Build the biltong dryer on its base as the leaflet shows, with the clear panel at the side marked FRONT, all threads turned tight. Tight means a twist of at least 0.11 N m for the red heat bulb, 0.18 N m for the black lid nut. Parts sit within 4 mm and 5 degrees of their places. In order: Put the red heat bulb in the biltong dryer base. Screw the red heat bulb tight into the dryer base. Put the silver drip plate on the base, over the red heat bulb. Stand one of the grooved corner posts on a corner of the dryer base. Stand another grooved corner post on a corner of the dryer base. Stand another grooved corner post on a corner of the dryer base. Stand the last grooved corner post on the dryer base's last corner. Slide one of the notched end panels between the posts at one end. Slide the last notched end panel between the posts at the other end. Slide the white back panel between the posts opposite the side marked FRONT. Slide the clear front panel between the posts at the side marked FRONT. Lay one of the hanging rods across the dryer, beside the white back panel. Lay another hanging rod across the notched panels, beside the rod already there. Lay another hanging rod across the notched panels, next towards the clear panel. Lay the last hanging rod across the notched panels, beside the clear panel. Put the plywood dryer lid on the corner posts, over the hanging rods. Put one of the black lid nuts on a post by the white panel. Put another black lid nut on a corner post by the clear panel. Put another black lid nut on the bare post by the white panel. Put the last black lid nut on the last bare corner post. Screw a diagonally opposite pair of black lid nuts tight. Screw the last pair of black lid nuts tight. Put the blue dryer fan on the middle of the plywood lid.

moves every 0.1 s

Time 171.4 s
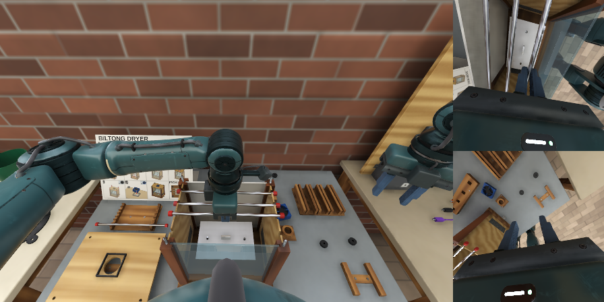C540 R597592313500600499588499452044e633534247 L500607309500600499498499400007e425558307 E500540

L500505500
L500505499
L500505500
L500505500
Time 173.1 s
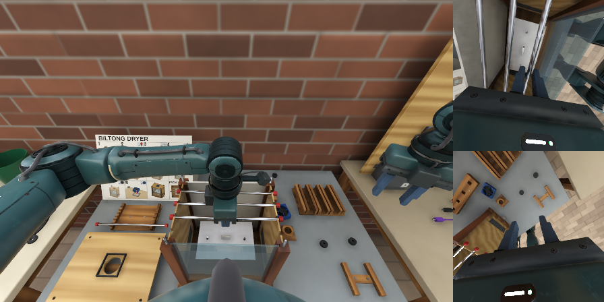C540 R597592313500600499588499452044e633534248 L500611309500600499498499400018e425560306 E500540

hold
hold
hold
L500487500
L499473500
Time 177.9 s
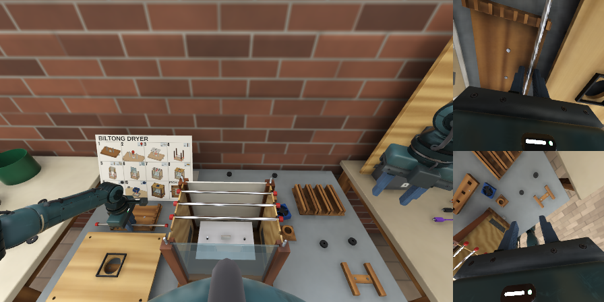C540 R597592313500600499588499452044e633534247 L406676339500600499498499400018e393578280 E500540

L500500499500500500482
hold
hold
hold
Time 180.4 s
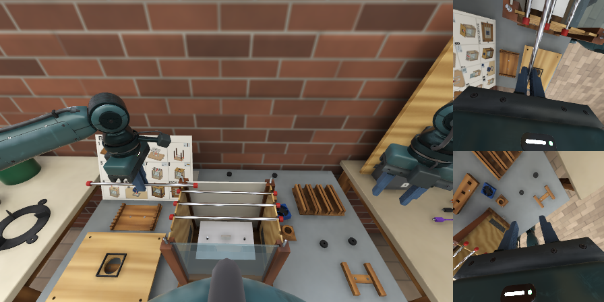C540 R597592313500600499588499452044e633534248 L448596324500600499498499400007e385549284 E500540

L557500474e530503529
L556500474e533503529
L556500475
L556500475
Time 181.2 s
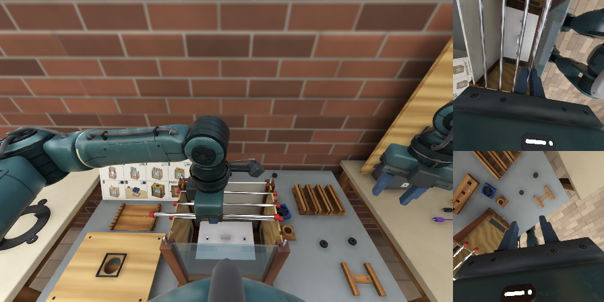C540 R597592313500600499588499452044e633534248 L495596302499600499498499400007e421552307 E500540

L518517492
L508521496
L502520499
L500512500
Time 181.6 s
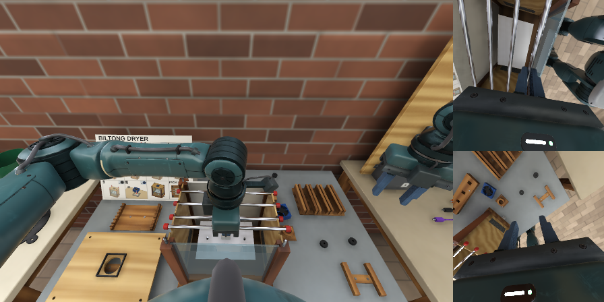C540 R597592313500600499588499452044e633534248 L501605299500600499498499400007e426557307 E500540

hold
hold
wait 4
L499501500
L499503500
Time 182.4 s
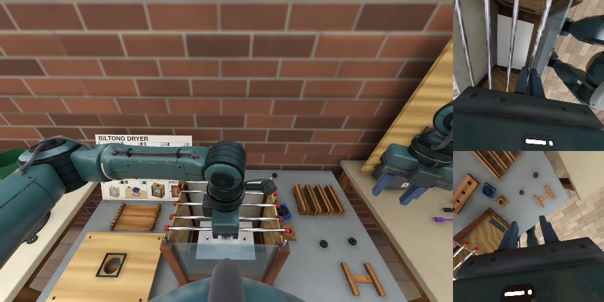C540 R597592313500600499588499452044e633534247 L500606299500600499498499400007e426557307 E500540

L499504500
L499505500
L499505500
L500505500
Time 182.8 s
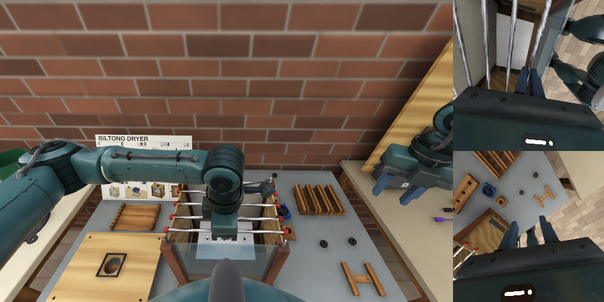C540 R597592313500600499588499452044e633534247 L500608299500600499497499400007e425559307 E500540

L500506500
L500506500
L500505500
L500505500
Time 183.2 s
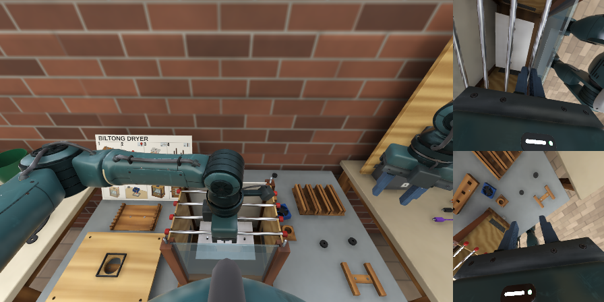C540 R597592313500600499588499452044e633534247 L500610299500600499497499400007e425560306 E500540

L500504500
L500500500
hold
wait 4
L500500500500500500511
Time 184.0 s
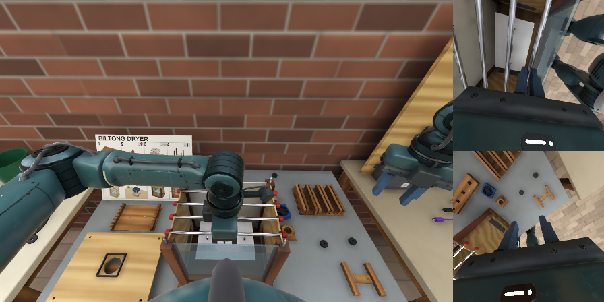C540 R597592313500600499588499452044e633534247 L500611299500600499497499400007e425560306 E500540

hold
hold
hold
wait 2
L500487500
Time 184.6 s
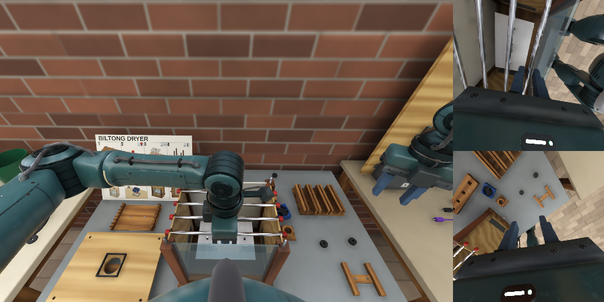C540 R597592313500600499588499452044e633534247 L500611299500600499497499400018e425560306 E500540

L500472500
L498462500500499500500
L494459500500498500540e496473504
L482467501500494500540e484476499
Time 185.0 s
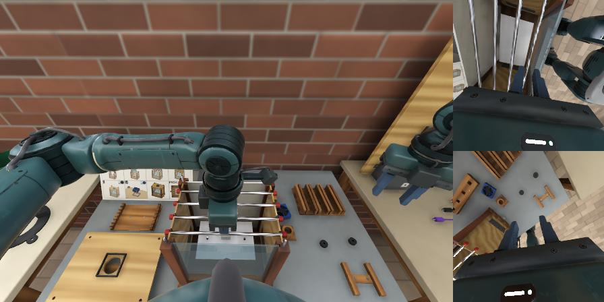C540 R597592313500600499588499452044e633534248 L499598299500600499499499400018e424552308 E500540

L469479501500489500540e470486492
L455492501500485500540e455495484
L445500502499481500540
L442502503499480500537
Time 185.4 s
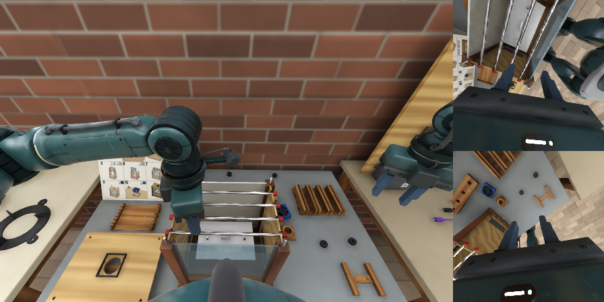C540 R597592313500600499588499452044e633534247 L484591300501600499517499401054e406549301 E500540

L441502503500480501500
L441502502500480501500
L440502502500479500500
L441503502500480500500
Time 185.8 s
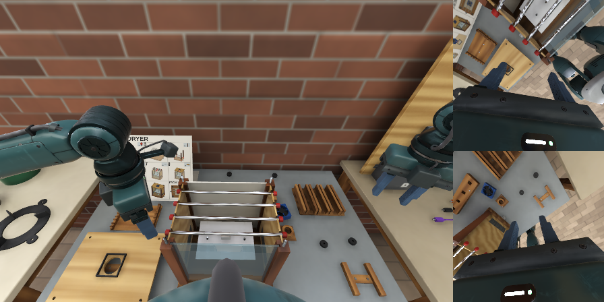C540 R597592313500600499588499452044e633534247 L454591301501600500550499413086e382548281 E500540

L442505502500480501500
L443513502499478501500
L447522502499477501500
L454533502500476501500
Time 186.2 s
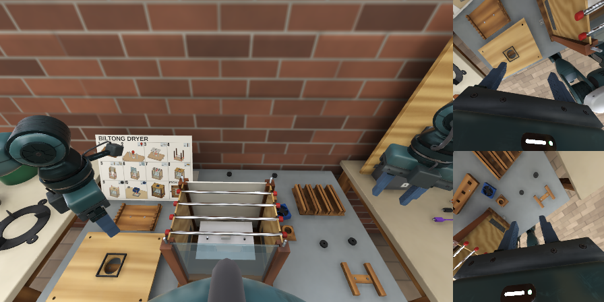C540 R597592313500600499588499452044e633534248 L430597302501600499575499434086e369546258 E500540

L462542501501477501500
L469549500500478501500
L475553500500479500500
L479554501501480500500
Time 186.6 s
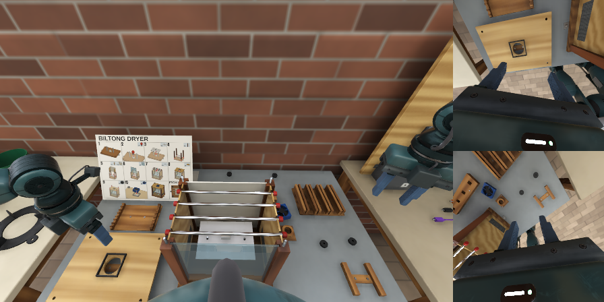C540 R597592313500600499588499452044e633534248 L417615303500600499592499460086e367547248 E500540

L479554501501480500500
L481550500500482500500
L484543500500484501500
L489532500500488501500e502507506
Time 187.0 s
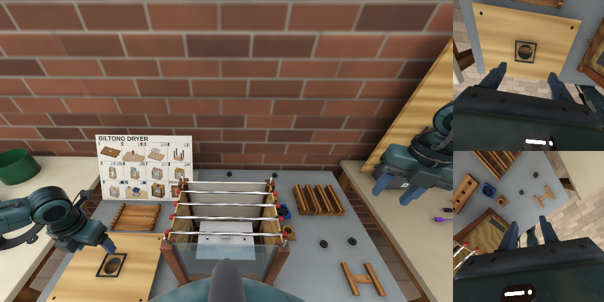C540 R597592313500600499588499452044e633534247 L407640303500600499600500490086e368552249 E500540

L492521500501492500500e501502504
L496510501
L499503500500499500500
hold
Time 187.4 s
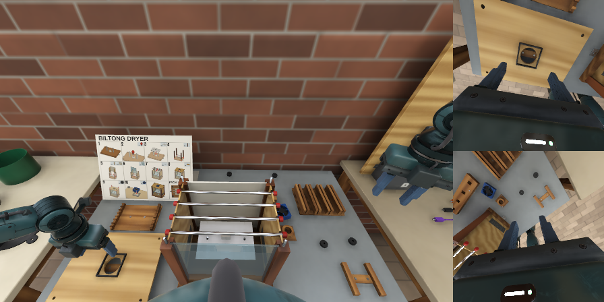C540 R597592313500600499588499452044e633534248 L405646303500600499600500498086e368552250 E500540

hold
hold
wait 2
L500510500
L500522500
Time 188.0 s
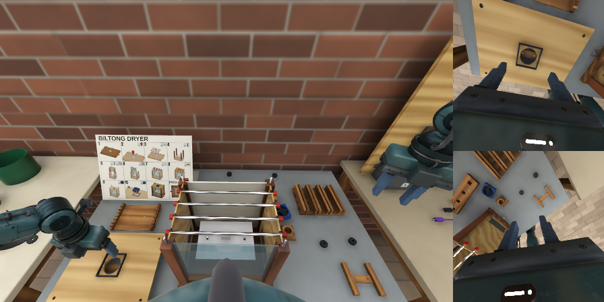C540 R597592313500600499588499452044e633534248 L405649303500600499600500498086e368553251 E500540

L500533500
L500539501
L501538500
L500532500
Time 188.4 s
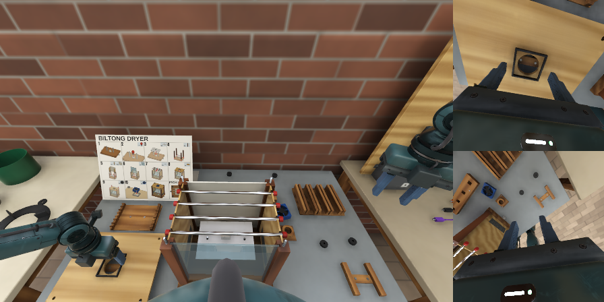C540 R597592313500600499588499452044e633534247 L405665303500600499600500498086e371560256 E500540

L500523500
L500516500
L500508500
L500502500
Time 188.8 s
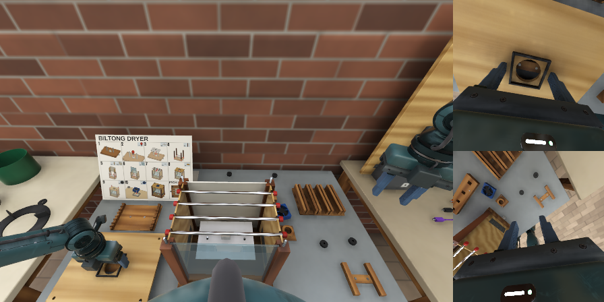C540 R597592313500600499588499452044e633534247 L405671303500600499600500498086e373565258 E500540

L500500500
L500500500500500500460
L500500500500501500460
L500500500500501500460
L500500500500500500460
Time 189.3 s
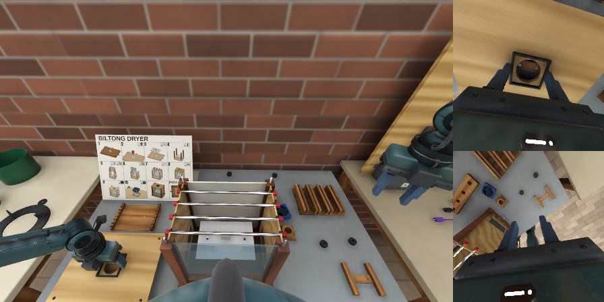C540 R597592313500600499588499452044e633534248 L405671303500600499600500497069e373565258 E500540

L500500500500500500490
L500500500500500500490
L500500500500500500490
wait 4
L500486500
L500471500
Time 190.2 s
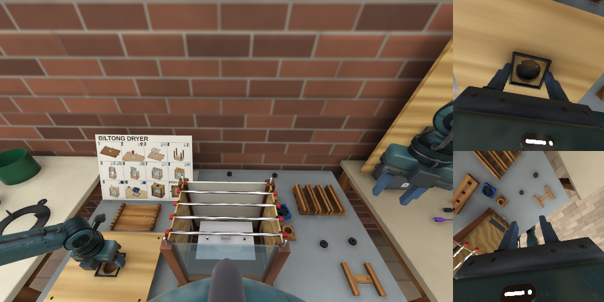C540 R597592313500600499588499452044e633534247 L405669302500600499600500497069e373563257 E500540

L501455502
L502444502
L504439503
L505440504
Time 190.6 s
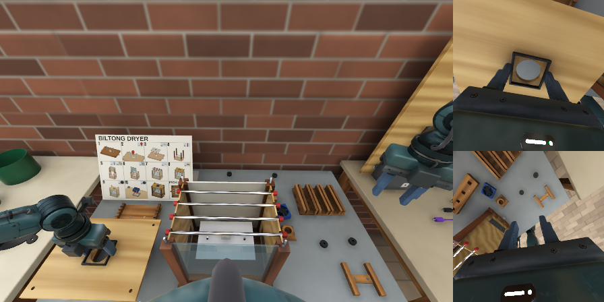C540 R597592313500600499588499452044e633534247 L406646303500600499600500497069e368553251 E500540

L506439505
L507440506
L507440506
L506439506
